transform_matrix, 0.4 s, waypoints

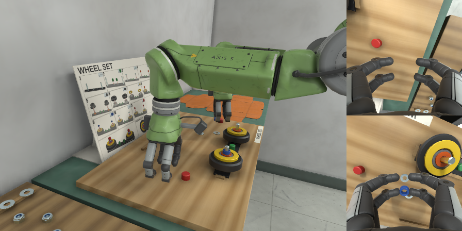R 398 -266 73, -7 -3 -100, -33 94 0, 16, tips 18 -16 131, 18 15 131, -18 17 131, -18 -17 132. L 442 172 79, 0 0 -100, -16 99 0, 42, tips 18 29 131, 18 -29 131, -18 -29 130, -18 29 130. Base. Camera 246 611 387, 36 -87 -33, -92 -39 4
right matrix: -0.942 -0.329 -0.069 0.398 -0.328 0.944 -0.028 -0.266 0.075 -0.003 -0.997 0.073; gripper: 0.016; thumb: 0.018 -0.016 0.131; index: 0.018 0.015 0.131; middle: -0.018 0.017 0.131; ring: -0.018 -0.017 0.132
left matrix: -0.987 -0.164 -0.003 0.442 -0.164 0.987 0.001 0.172 0.002 0.002 -1.000 0.079; gripper: 0.042; thumb: 0.018 0.029 0.131; index: 0.018 -0.029 0.131; middle: -0.018 -0.029 0.130; ring: -0.018 0.029 0.130
base: 0.000 0.000 0.000

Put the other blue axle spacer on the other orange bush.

right matrix: -0.942 -0.329 -0.068 0.333 -0.329 0.944 -0.020 -0.221 0.071 0.004 -0.997 0.112; index: 0.018 0.016 0.131; middle: -0.018 0.013 0.130; ring: -0.018 -0.014 0.130
left matrix: -0.987 -0.163 -0.002 0.441 -0.163 0.987 0.001 0.172 0.002 0.001 -1.000 0.080; index: 0.018 -0.028 0.131
